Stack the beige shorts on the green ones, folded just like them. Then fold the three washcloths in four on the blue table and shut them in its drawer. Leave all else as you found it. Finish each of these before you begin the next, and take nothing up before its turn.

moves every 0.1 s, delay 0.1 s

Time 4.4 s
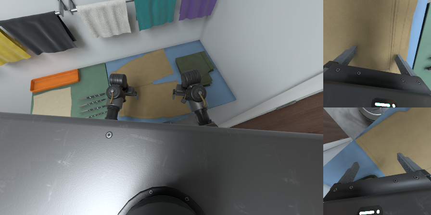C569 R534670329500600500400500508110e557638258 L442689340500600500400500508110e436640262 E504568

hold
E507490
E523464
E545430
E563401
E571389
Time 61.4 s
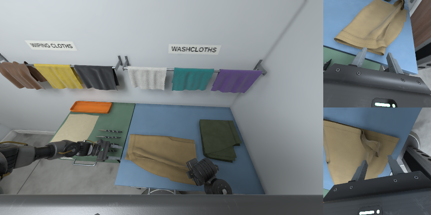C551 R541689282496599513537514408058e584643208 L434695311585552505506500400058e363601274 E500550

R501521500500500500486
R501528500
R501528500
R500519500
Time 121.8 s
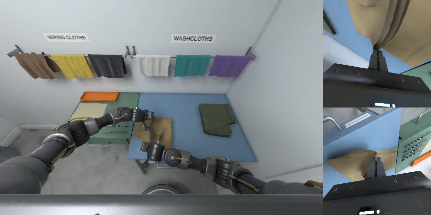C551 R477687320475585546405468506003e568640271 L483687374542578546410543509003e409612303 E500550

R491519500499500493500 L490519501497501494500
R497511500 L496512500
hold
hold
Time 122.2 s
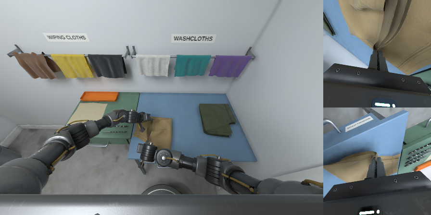C551 R474693320481587545403476507003e559639274 L479693374548577543414550509003e409614301 E500550

L501499500500500499500
R500500499
hold
hold
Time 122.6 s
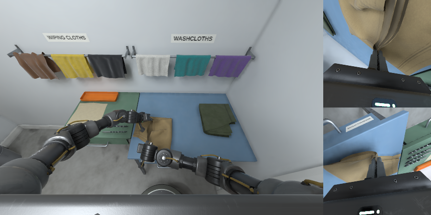C551 R474693320481587545403476507003e559639274 L479693375549576543414550509003e408615301 E500550

hold
R500502500500500499500 L499502500
R499505500500500498500 L498505501499501498500
R497509499500500496500 L497509501498501497500
R496512499500500495500 L497511502497501495500
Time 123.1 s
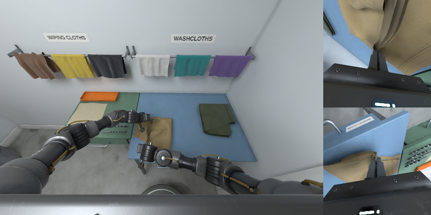C551 R474694320482587545403477507003e558639274 L479694375549576542414551509003e409615301 E500550

R496514499500500494500 L497512502497501495500
R496514499500500495500 L496512503497502495500
R497511499500500496500 L496510502498502496500
R498508499499500497500 L498507502499501497500
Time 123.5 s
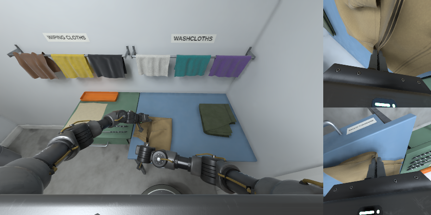C551 R473699320488588545402483507003e553638275 L478698376555574538418556508003e412615302 E500550

L499504501
hold
hold
hold
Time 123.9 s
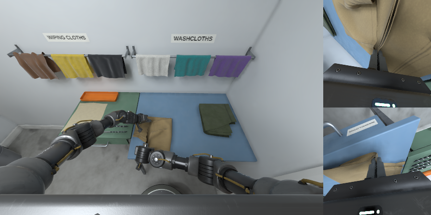C551 R472701320490589545401486507003e551637275 L477700376557573537419559508003e415616302 E500550

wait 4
R499500499500500500510 L500500500500500501510
R499500499500500501511 L499500500500500503511
R498500500500499502500 L498500501501500505500
R498500500500500502515 L497500500501500507510
R497499500500500503500 L497500500501500508500
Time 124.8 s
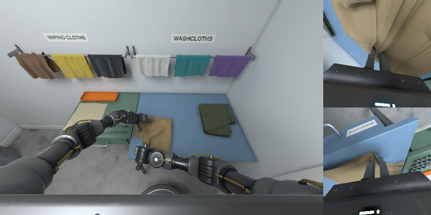C551 R472701320489589545401485506014e551637274 L477700376554575537417556508014e414615303 E500550

R496499500500500503509 L496499500501500509509
R495499501500500504500 L494500500501500509500
R494500501501500504500 L493500500500500509500
R495500500 L495501500500500506500
